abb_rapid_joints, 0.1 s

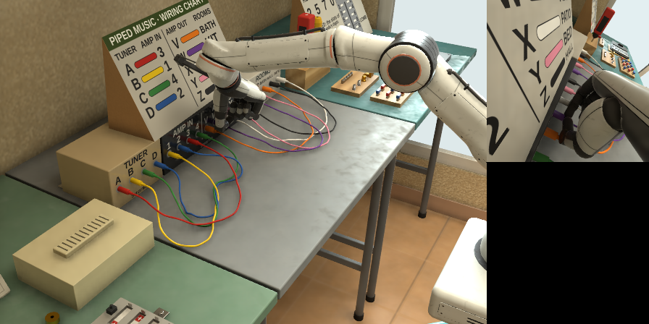R joints -8 46 58 -66 89 86, 811 -35 47, 19 0 -98, 0 -100 0, 0, tips 24 56 155, 27 76 158, 9 62 92, -14 58 82, -31 58 75. Torso joints 317. Base. Camera 29 1137 800, 45 -72 -52, -85 -53 0
MoveAbsJ [-8.1,46.0,58.4,-65.8,89.4,85.8], vmax, fine, tool0;
g_MoveTo 0.0;
Set_thumb [23.6,55.9,155.2];
Set_index [26.5,75.6,157.8];
Set_middle [9.5,61.9,92.5];
Set_ring [-13.8,57.5,82.4];
Set_little [-30.6,57.9,74.7];
Set_torso [316.7];
Set_base [0.0,0.0,0.0];

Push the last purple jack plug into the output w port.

MoveAbsJ [-8.1,46.9,57.0,-65.9,89.5,85.3], vmax, fine, tool0;
Set_thumb [25.7,64.2,151.2];
Set_index [28.3,66.9,153.1];
Set_middle [9.4,62.4,91.2];
Set_ring [-14.1,58.1,81.3];
Set_little [-30.2,58.2,73.7];
Set_base [0.2,0.0,0.0];
